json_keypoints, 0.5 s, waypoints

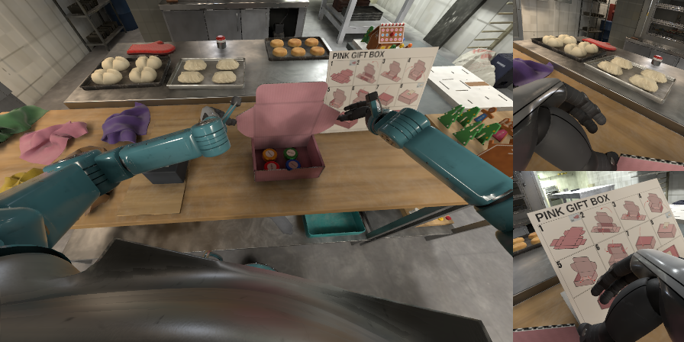R 651 -181 168, 47 63 -62, 80 -60 0, 38, tips 14 23 124, 21 76 125, 4 76 125. L 553 193 168, 73 -30 -62, -38 -92 0, 37, tips 13 -24 124, 21 -76 125, 4 -76 125. Base. Camera 123 14 542, 54 11 -83, 19 -98 0
{"right": {"points": [594.5, -256.7, 242.2, 627.7, -163.9, 168.0, 674.2, -198.3, 168.2], "thumb": [13.7, 23.4, 123.6], "index": [21.0, 76.3, 125.0], "middle": [4.0, 76.0, 125.3]}, "left": {"points": [465.6, 229.5, 242.3, 542.1, 167.0, 168.4, 564.1, 220.0, 168.5], "thumb": [13.5, -23.8, 123.7], "index": [21.2, -76.5, 125.2], "middle": [4.1, -75.9, 125.3]}, "base": [0.0, 0.0, 0.000]}

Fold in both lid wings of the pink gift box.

{"right": {"points": [592.8, -239.0, 241.3, 591.1, -137.9, 167.5, 658.0, -161.8, 167.5], "thumb": [16.9, 10.7, 125.1], "middle": [4.0, 76.2, 125.3]}, "left": {"points": [469.0, 211.9, 242.1, 519.6, 124.6, 168.0, 565.0, 179.9, 168.4], "thumb": [17.0, -10.1, 124.7], "middle": [4.1, -76.1, 125.3]}}
